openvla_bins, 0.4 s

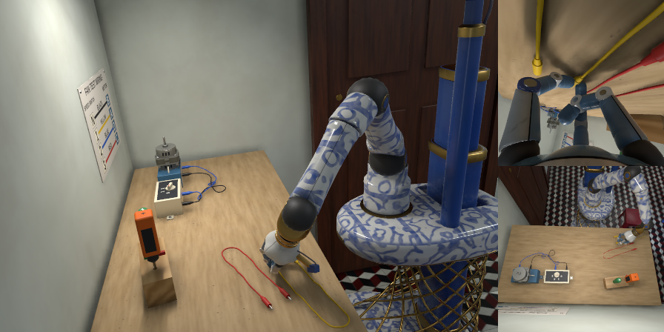R 62 261 1044, -18 63 75, -91 17 -37, 11, tips 0 -20 138, -18 -10 95, -1 0 141. Base. Camera 664, -10 -92 -39

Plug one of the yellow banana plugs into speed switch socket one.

127 102 115 128 128 128 24 128 128 128 128 128 128 128 128 128 128 128 128
